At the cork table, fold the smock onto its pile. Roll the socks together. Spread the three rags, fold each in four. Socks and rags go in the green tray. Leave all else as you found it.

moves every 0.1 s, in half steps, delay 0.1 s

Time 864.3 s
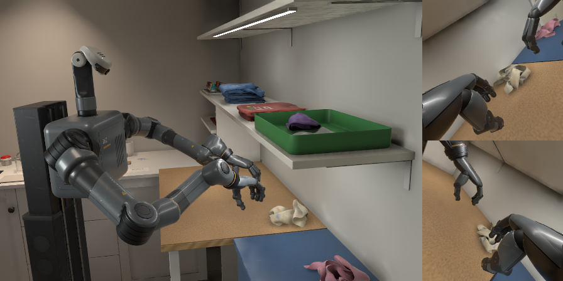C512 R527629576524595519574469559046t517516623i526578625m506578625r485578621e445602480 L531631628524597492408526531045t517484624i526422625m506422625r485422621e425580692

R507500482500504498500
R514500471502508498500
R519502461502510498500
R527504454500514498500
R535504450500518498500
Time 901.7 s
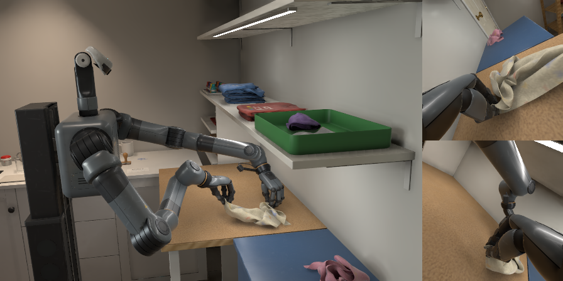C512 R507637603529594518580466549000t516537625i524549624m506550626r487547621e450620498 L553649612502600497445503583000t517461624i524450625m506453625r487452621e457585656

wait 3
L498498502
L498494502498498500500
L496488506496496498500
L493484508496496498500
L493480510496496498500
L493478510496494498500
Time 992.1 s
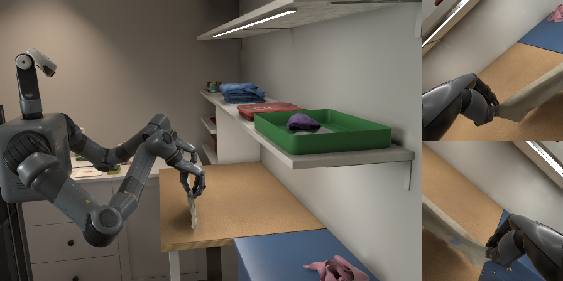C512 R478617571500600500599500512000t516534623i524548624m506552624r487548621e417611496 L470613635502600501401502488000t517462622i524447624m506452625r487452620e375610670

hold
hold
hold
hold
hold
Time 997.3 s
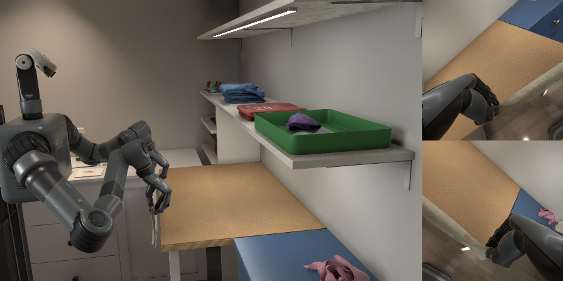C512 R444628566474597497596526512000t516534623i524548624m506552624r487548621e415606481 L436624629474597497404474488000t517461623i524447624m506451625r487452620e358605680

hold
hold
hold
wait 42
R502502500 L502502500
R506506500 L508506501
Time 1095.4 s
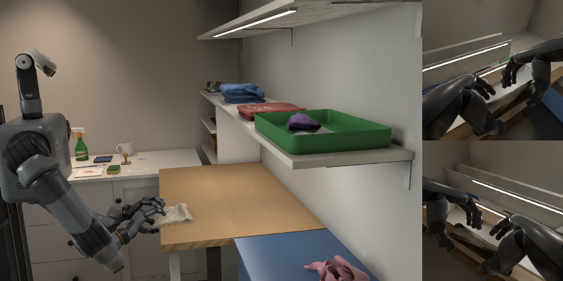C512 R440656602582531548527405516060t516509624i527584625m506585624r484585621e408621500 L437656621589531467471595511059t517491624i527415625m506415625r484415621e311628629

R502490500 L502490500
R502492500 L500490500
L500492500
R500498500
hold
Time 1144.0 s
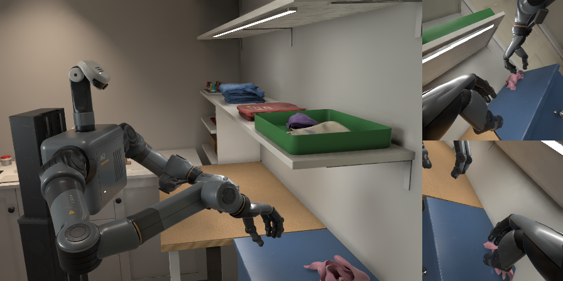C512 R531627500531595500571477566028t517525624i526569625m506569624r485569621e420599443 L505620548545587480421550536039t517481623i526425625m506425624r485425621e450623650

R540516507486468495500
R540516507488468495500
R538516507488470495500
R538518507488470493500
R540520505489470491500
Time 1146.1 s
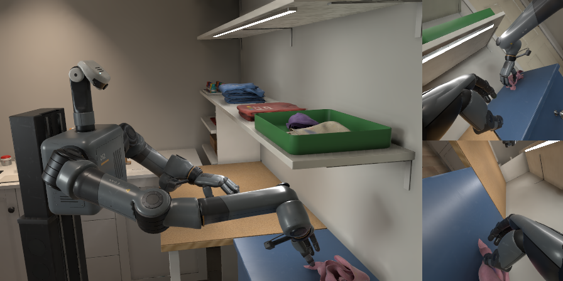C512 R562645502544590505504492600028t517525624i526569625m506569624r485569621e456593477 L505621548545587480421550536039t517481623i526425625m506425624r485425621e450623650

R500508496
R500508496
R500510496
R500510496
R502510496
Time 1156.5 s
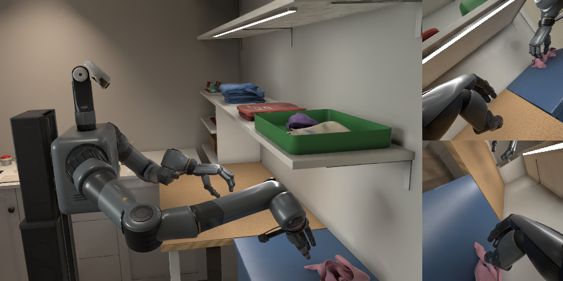C512 R558637499545589505503492600025t516525624i525568625m506564625r486564621e452596458 L504621583549587493414549512039t517481623i526425625m506425624r485425621e422623666

R499486450497500488500t501499500i500501500m500503500
R501492450497500486500t501500501i500499500r500502500
R503494450497502484500
R503496450497502484500
R503500450495500486500e485494487
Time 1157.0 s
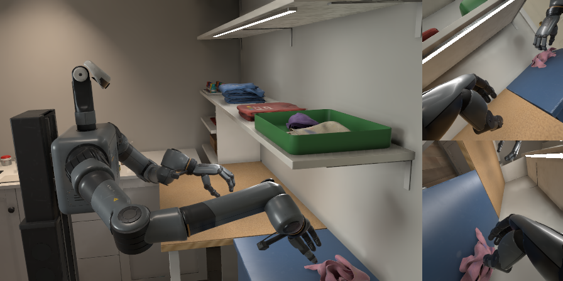C512 R559633486556583503503495600031t516523624i526570625m506570625r485570621e447594454 L504621583549587493414549512039t517481623i526425625m506425624r485425621e422623666

R509502451495500488500
R513502451497502488500
R517504453497502488500
R519504455495502490500
R517504463497502492500
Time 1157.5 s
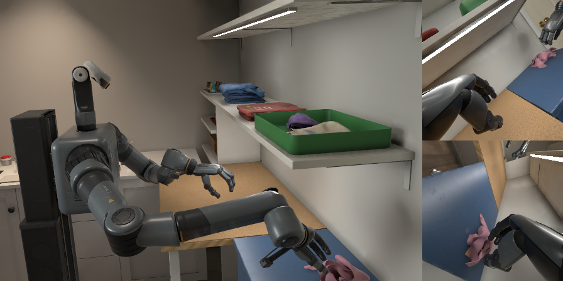C512 R562633472566575499504498600031t517523624i526570625m506570625r485570621e445595452 L504621583549587493414549512039t517481623i526425625m506425624r485425621e423624666

R514502475498502494500
R507502488498500498500
hold
hold
R500498500
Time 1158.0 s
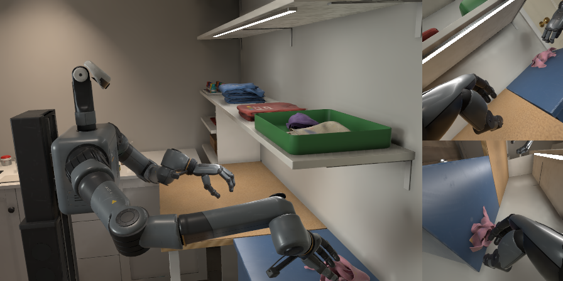C512 R565634466569572497504500600031t517523624i526570625m506570625r485570621e446595454 L504621583549587493414549512039t517481623i526425625m506425624r485425621e423624666

hold
hold
R500506500498502498500t500498500i500502500m500502500r500502500
R500510498496504498500
R500516498496504498500
R502520498494506496500
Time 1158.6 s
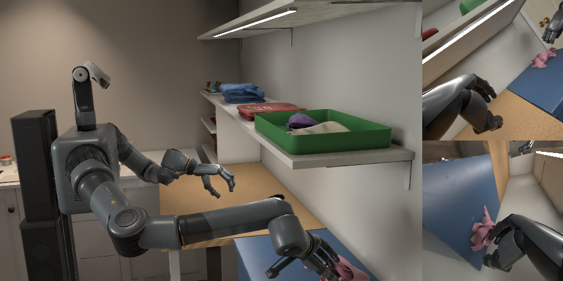C512 R565635466570572495506501600033t517522624i526571625m506571625r485572621e446596454 L504621583549587493414549512039t517481623i526425625m506425624r485425621e423624666

R502524498494506496500
R504522498494506498500
R508522501
R510522501498502498500
R514518501
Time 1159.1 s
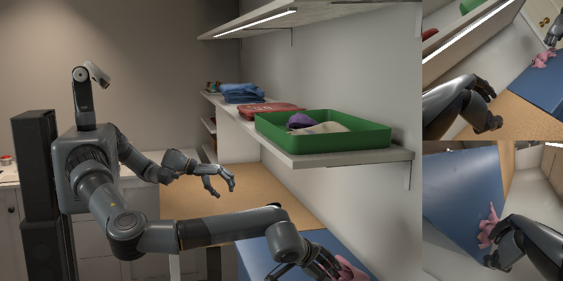C512 R567641465571569489510506599034t516521624i526572625m506572625r485572621e445598454 L504621583549587493414549512039t517481623i526425625m506425624r485425621e423624666

R516516501
R518512503
R520510503
R518506503
R512504503
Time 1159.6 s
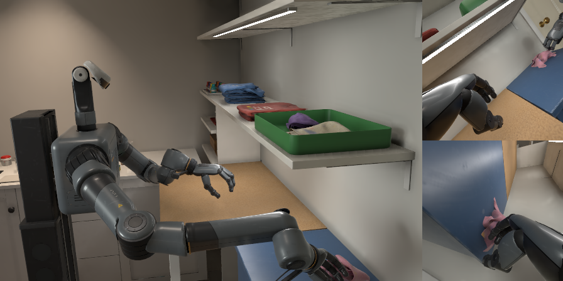C512 R571645465572569488511506599034t516521624i526572625m506572625r485572621e450600458 L504621583549587493414549512039t517481623i526425625m506425624r485425621e423624666

hold
hold
R500498500
hold
hold
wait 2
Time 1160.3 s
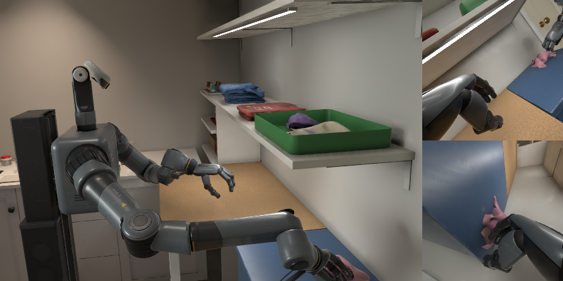C512 R573645466572569488511506599034t516521624i526572625m506572625r485572621e452600460 L504621583549587493414549512039t517481623i526425625m506425624r485425621e423624666

R496498500
R490494499
R486490497
R482488497e481488481
R480488497
R480488499
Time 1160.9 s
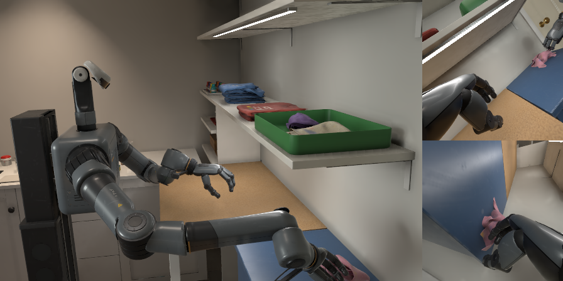C512 R570644465572569488511506599034t516521624i526572625m506572625r485572621e448599457 L504621583549587493414549512039t517481623i526425625m506425624r485425621e422623666

R480488499
R482486497
R486490497
R490494499
R494496502
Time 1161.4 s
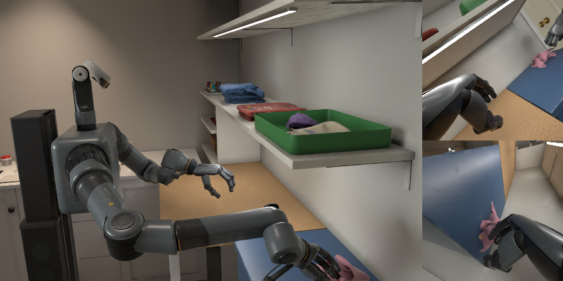C512 R565640465572569488511506599034t516521624i526572625m506572625r485572621e443597452 L504621583549587493414549512039t517481623i526425625m506425624r485425621e422623666

hold
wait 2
Rt500499500i500502501
Rt500492501i501510502m500491495r500495498
Rt500480501i502520502m500476477r501481487
Rt501474500i503528499m500475463r502470468
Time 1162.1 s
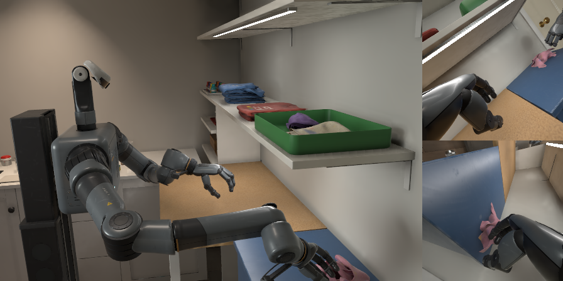C512 R564640465572569488511506599037t516519624i526575626m506570624r485571621e442597452 L504621583549587493414549512039t517481623i526425625m506425624r485425621e422623666

Rt501475497i502522497m500484462r501474454
Rt500483497i501513497m500494476r500488461
Rr500497481
Rt500497499m500499494r500499494
Rr500500497
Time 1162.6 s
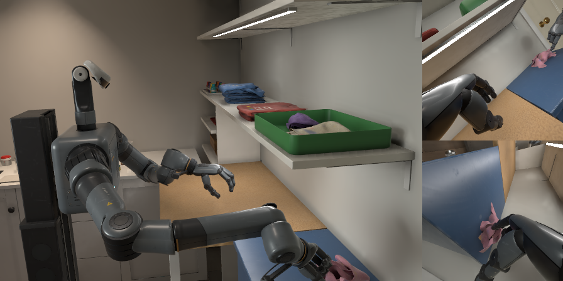C512 R564640465572569488511506599070t517488622i529605624m506544579r487540570e442597452 L504621583549587493414549512039t517481623i526425625m506425624r485425621e422623666

Rt500508501i499495501m500500497r500501497
Rt500514501i499490501
Rt500517501i499489501
Rt500514501i499488500
Rt500513500i499489500
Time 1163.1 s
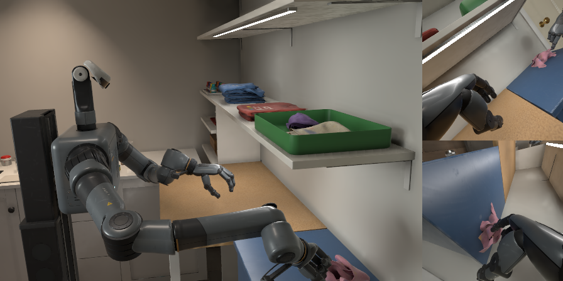C512 R564640465572569488511506599053t517500623i528595625m506544575r487540567e442597452 L504621583549587493414549512039t517481623i526425625m506425624r485425621e422623666

Rt500506500i499489500
Rt500504500i500495500
Rt500503500i500496500
Rt500501500
Rt500510499i499488499m500500498r500500498
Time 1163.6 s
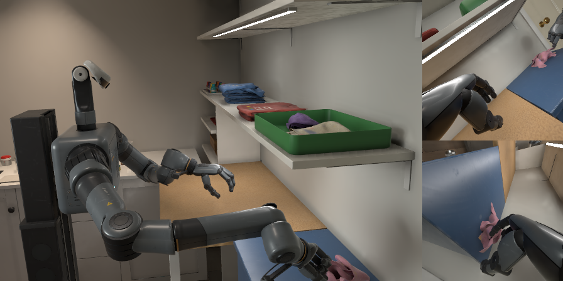C512 R564640465572569488511506599035t517512624i527583625m506544575r487540567e442597452 L504621583549587493414549512039t517481623i526425625m506425624r485425621e422623666

Rt500501500i500498500m500500499r500500499
Rt500509499i499490499m500500499r500500499
Rt500496500i501504500m500500501r500500501
hold
hold
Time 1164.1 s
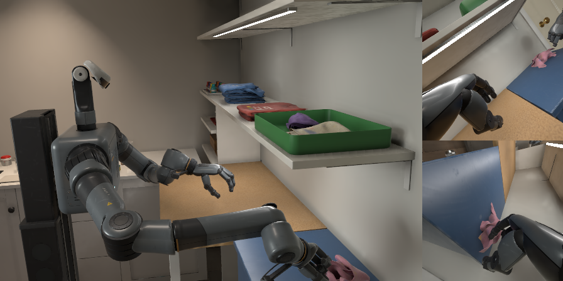C512 R564640465572569488511506599026t517517623i526575625m506544574r487540566e442597452 L504621583549587493414549512039t517481623i526425625m506425624r485425621e422623666

R502502500498502498500t500504500i500496500
R502506502494504496500t500511500i499489500
R504510502492508493500t500505500i500496500
R506510504493510491500t501514498i499488498m500500498r500500498
R506510504493508491500t500501500i500497500m500501500r500500501
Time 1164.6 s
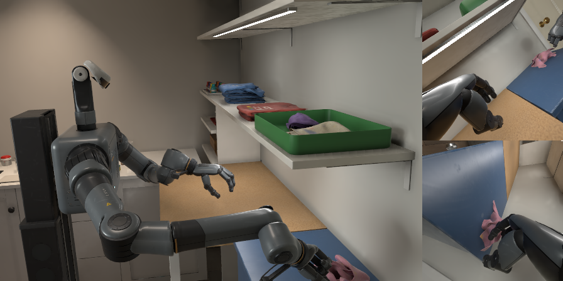C512 R565642465573565482516509598020t517522623i526571625m506544575r487540566e441597451 L504621583549587493414549512039t517481623i526425625m506425624r485425621e422623666

R508510505492508493500t500502500m500500501r500500501
R508510505494506496500t500502500i500497500m500500501r500500501
R510508505496504496500t501514497i499486496m500500497r500500497
R510508503496502496500t500499500i500499500m500500499r500500499
R510508503t499496501i500505501m500500501r500500501
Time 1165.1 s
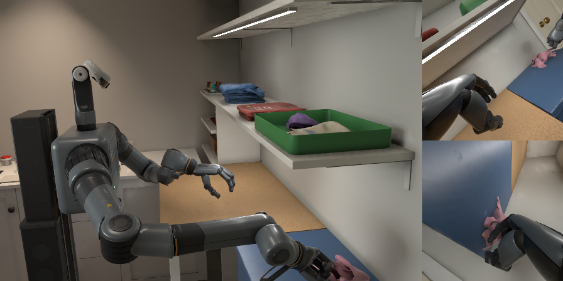C512 R568644466575561475522514597003t518532622i525559623m506544573r487540565e441598452 L504621583549587493414549512039t517481623i526425625m506425624r485425621e422623666

R510508503r500500502
R510508503m500500501
R512504503
R512504501
R512506501
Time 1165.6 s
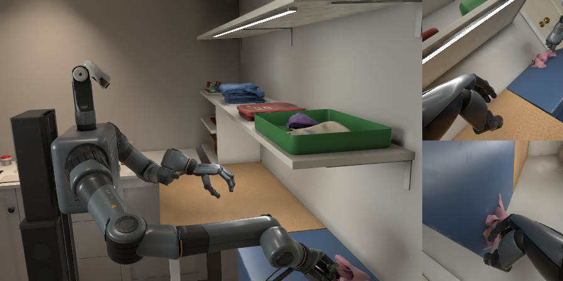C512 R571646466576560474522514597014t517525623i525567625m506544575r487540567e443600454 L504621583549587493414549512039t517481623i526425625m506425624r485425621e422623666

R512504501
R512502501
R512504501
R512502503
R512500501
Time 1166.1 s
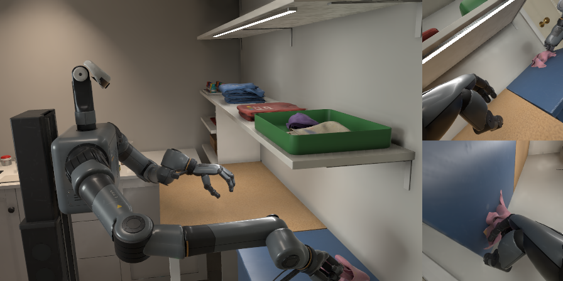C512 R574647466576560474522514597014t517525623i525567625m506544575r487540567e447601457 L504621583549587493414549512039t517481623i526425625m506425624r485425621e422623666

R510500501
R508500501
hold
hold
hold
R504498498
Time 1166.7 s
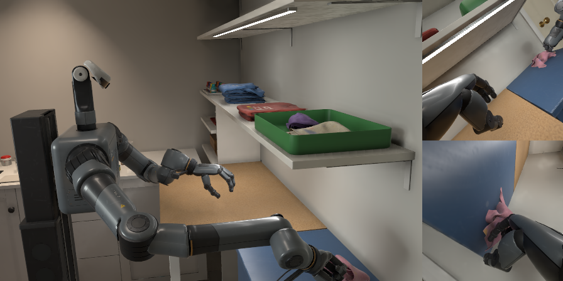C512 R576647467576560474522514597014t517525623i525567625m506544575r487540567e449601459 L504621583549587493414549512039t517481623i526425625m506425624r485425621e422623666

R508498497
R510498499
R510498499
hold
hold
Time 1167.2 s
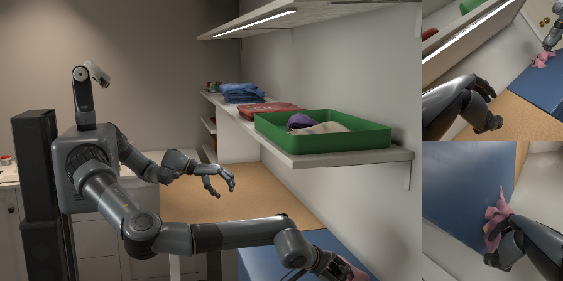C512 R578647466576560474522514597014t517525623i525567625m506544575r487540567e451601460 L504621583549587493414549512039t517481623i526425625m506425624r485425621e422623666

hold
R496498498502496500500
R492498497504492500500
R490498497504490500500
R490498499504488500500
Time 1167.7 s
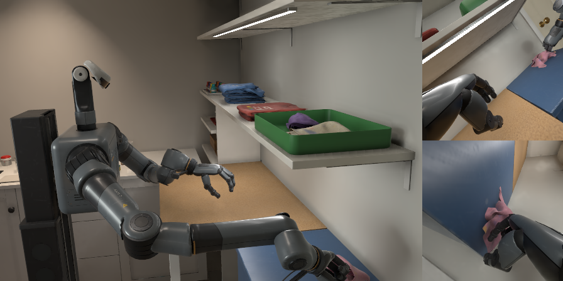C512 R577647466577560478518512598014t517525623i525567625m506544575r487540567e451601460 L504621583549587493414549512039t517481623i526425625m506425624r485425621e422623666

R490498499504488500500
R492498499504490500500
hold
R498498500
hold
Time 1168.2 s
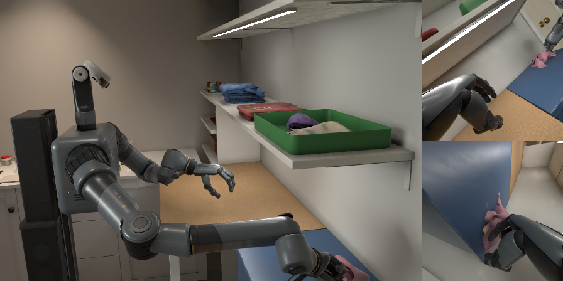C512 R576646466578561486510509599014t517525623i525567625m506544575r487540567e451602461 L504621583549587493414549512039t517481623i526425625m506425624r485425621e422623666

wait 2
R504500498
R510500499
R512500501
R510500501
hold
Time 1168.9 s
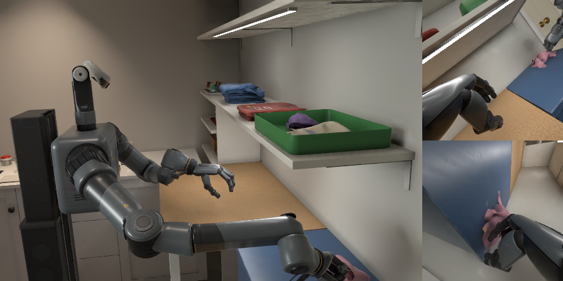C512 R577646466578561486510509599014t517525623i525567625m506544575r487540567e453601462 L504621583549587493414549512039t517481623i526425625m506425624r485425621e422623666

hold
R500498500
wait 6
Rt500505500i500496500
hold
hold
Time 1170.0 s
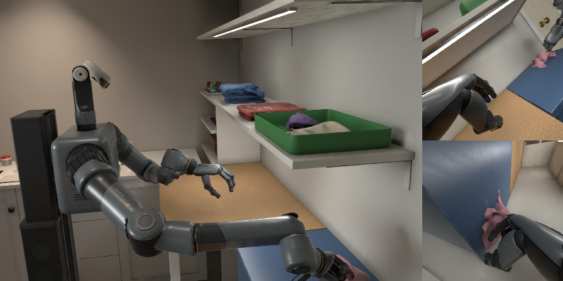C512 R578646466578561486510509599013t517526623i525566625m506544575r487540567e454601463 L504621583549587493414549512039t517481623i526425625m506425624r485425621e422623666

Rt500504500i500496500
Ri500496500
Rt500503500i500496500
Rt500504500i500496500
Ri500496500
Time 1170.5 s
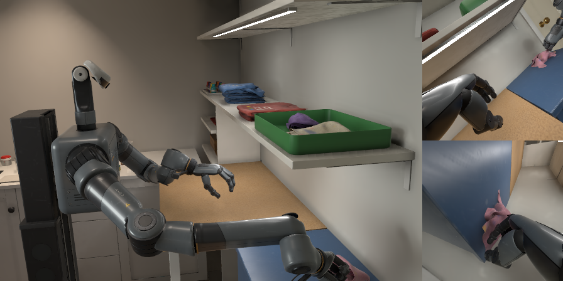C512 R578646466578561486510509599003t517532623i525560625m506544575r487540567e454601463 L504621583549587493414549512039t517481623i526425625m506425624r485425621e422623666

Rt500504500i500496500
Rt500504500i500496500
Rt500504500i500496500
Rt500504500i500495500
Rt500504500i500495500
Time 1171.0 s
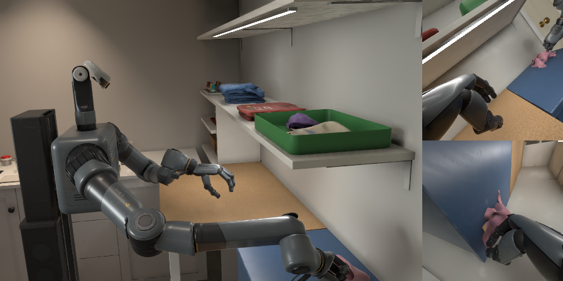C512 R578646466578561486510509599000t517538623i524554625m506544575r487540567e454601463 L504621583549587493414549512039t517481623i526425625m506425624r485425621e422623666

Rt500504500i500495499
Rt500505500i499495498
Rt500506500
Rt501506499
Rt503517494i499486494m500500498r500500498
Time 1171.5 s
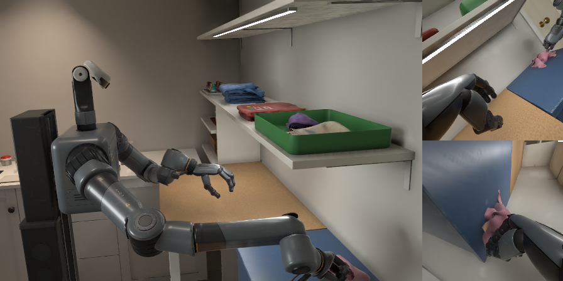C512 R578646466578561486510509599000t516539625i524549624m506544575r487540567e454601463 L504621583549587493414549512039t517481623i526425625m506425624r485425621e422623666

Rt504528488i498475487m500500497r500500497
Rt506535483i498469481m500500497r500500497
Rm500500497r500500497
Rt509527486i498477484m500500497r500500497
Ri499480486m500500497r500500497
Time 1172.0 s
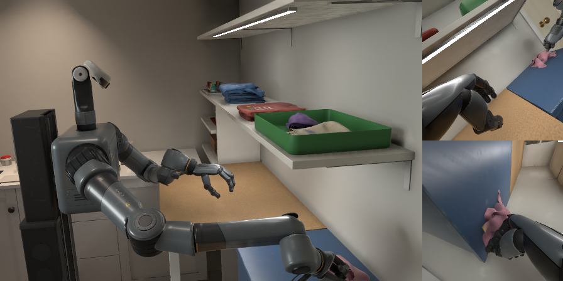C512 R578646466578561486510509599000t512550621i523538620m506544572r487540564e454601463 L504621583549587493414549512039t517481623i526425625m506425624r485425621e422623666

Rt509523488m500500497r500500497
Ri499482487m500500497r500500497
Rm500500497
Rm500500497r500501498
Rm500500497r500501498
Rm500500497
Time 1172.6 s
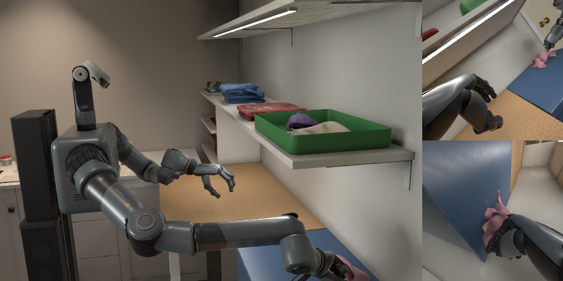C512 R578646466578561486510509599000t512551620i523537619m506547569r487541558e454601463 L504621583549587493414549512039t517481623i526425625m506425624r485425621e422623666

Rr500501499
Rr500501499
Rm500499498r500501499
hold
hold
Rm500499498
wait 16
R492494499t509520490i499484489m500499499r500500501
R482488497t505505497i500499498m500498501r500499503
R470478492t501480503i502525506m500499503r500499505
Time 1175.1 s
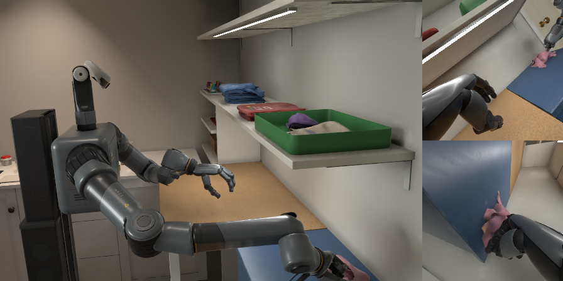C512 R577646466578561486510510599000t512551620i523537619m506547567r486542557e453601462 L504621583549587493414549512039t517481623i526425625m506425624r485425621e422623666

R462470491502502502500t500468503i503536506m500498505r500497507e461482459
R462462493505508510500t504468504i503532506r500498507
R466456496511514519500t505477502i502523502m500499504r500499506
R474460496515518521500m500499504
R484466499515520521500 L500500502
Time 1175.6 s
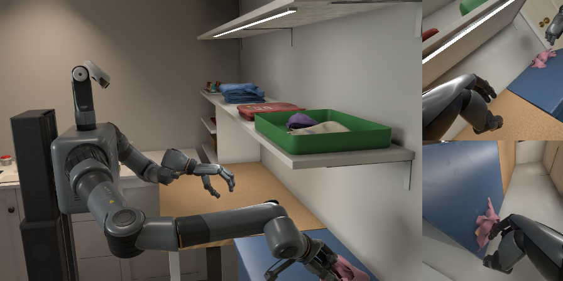C512 R567636464571569484518505598024t516518624i526574625m506544573r487540566e444596453 L504621583549587493414549512039t517481623i526425625m506425624r485425621e422623666

R492472501515522519500
R496476500517524515500
R496480500517524513500
R498482500517524513500 L500500498
R498484500517524511500
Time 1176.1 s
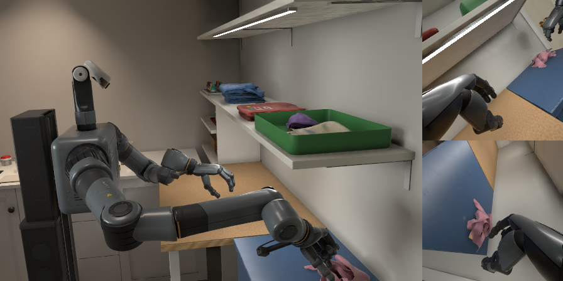C512 R565630464555581482539495592028t517516624i526577625m506544575r487540567e443590450 L504621583549587493414549512039t517481623i526425625m506425624r485425621e422623666

R500486500517526511500 L500500500
R500488502517526509500
R500488504518526507500
R498492502520526507500
R500492500520526505500e492488493
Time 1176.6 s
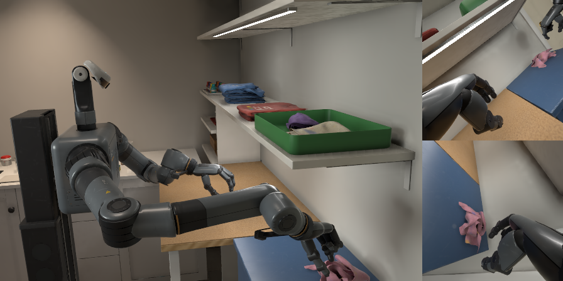C512 R564627464544588484559485580028t517516624i526577625m506544575r487540567e442588449 L504621583549587493414549512039t517481623i526425625m506425624r485425621e422623666

R500494500518526503500
R500496502518526501500
R500500502518526499500
R500500500518528499500
R502500502518528499500
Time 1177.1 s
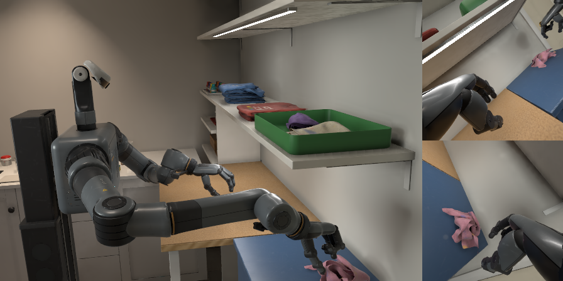C512 R564626465538592491578474556028t517516624i526577625m506544575r487540567e440586447 L504621583549587493414549512039t517481623i526425625m506425624r485425621e422623666

R504504502518526497500
R506504502520526497500
R508504503520526497500
R508504503518526495500
R508506503518528495500
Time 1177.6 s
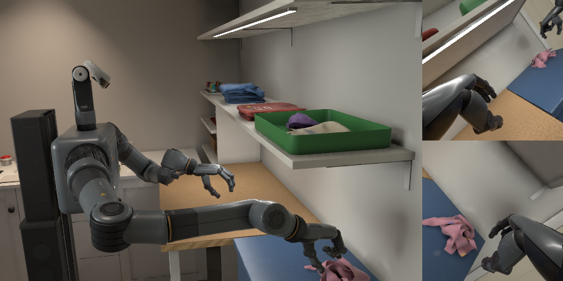C512 R566626465538592498588464529028t517516624i526577625m506544575r487540567e437589447 L504621583549587493414549512039t517481623i526425625m506425624r485425621e422623666

R508506503516524495500
R506508500512518497500
R504506500508514497500
R504504500506510496500
R502502500504506498500
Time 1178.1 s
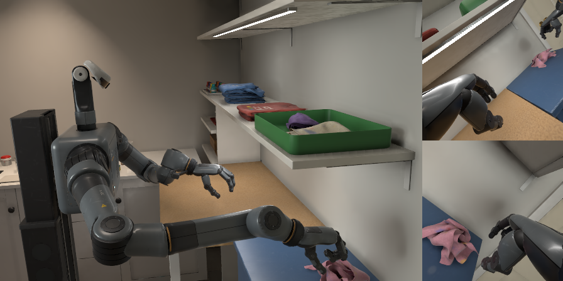C512 R567628466542591502591458508028t517516624i526577625m506544575r487540567e437598449 L504621583549587493414549512039t517481623i526425625m506425624r485425621e422623666

hold
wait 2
Rt500497501i500504501m500500504r500500501
Rt500488501i501514501m500503520r500499513
Rt500479500i502520500m500524541r500512538
Rt501477498i502524497m500555543r497547552
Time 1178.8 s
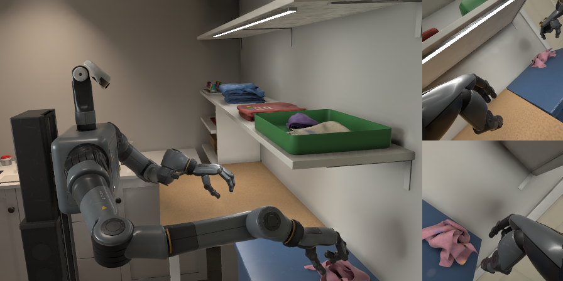C512 R567628466542591503590458506034t516512625i527582626m506543582r487539570e437600450 L504621583549587493414549512039t517481623i526425625m506425624r485425621e422623666

Rt501482497m500553528r495564539
Ri501509498m500536508r496548516
Rt500496499m500518500r497528500
Rr499511498
R500500502t500502501i499493502m500496500r500500499
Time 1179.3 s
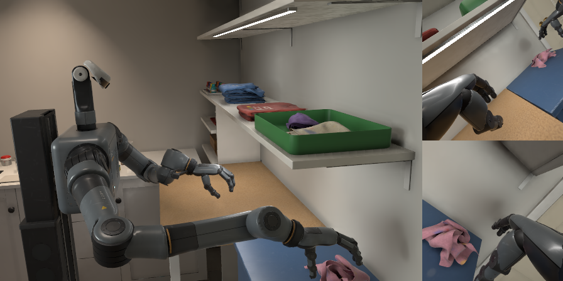C512 R567628466542591503590458506096t517488622i529606623m506602625r483600622e437599450 L504621583549587493414549512039t517481623i526425625m506425624r485425621e422623666

Rt500508502i499487502m500489500r501490499
R500500504500502498500t500512502i499485501m500489500r501489500
R499502508500504494500t500513501i499490500m500489500r501489500
R497504510500506494500i499491499m500488500r501488500
R497506510499508492500i499490500m500488500r501489500
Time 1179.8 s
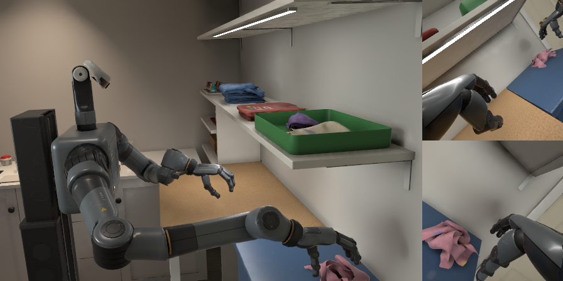C512 R568628467544590502590456504077t517498625i528590625m506593625r483593621e436602451 L504621583549587493414549512039t517481623i526425625m506425624r485425621e422623666

R499506512499510490500t499504499i499489500m500488500r501489500
R499508514501510492500t499509499i499488500m500488500r501488500
R499508512501510492500t500510500i499494500m500495500r501490500
R499510512499508490500t500510500i499494500m500495500r500495500
R499510510499508490500t500511500r500497500
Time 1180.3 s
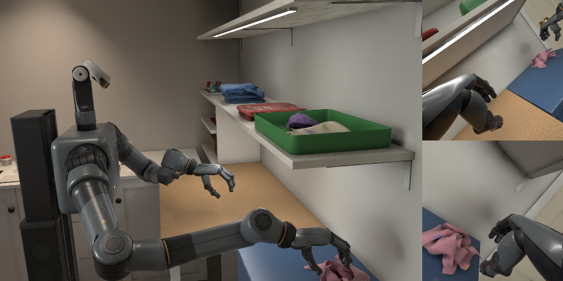C512 R567630470551586498586449497049t517510624i526575625m506575625r485575621e434612455 L504621583549587493414549512039t517481623i526425625m506425624r485425621e422623666

R499512508499510490500t500502499i500496499m500497499
R500514506501510490500t501512498i499492498m500495499
R502514504501508492500t500503500i500500499m500499500
R502514502499508492500t500507500i500498500m500499500
R504514500499508492500t499499501i500504501m500502500
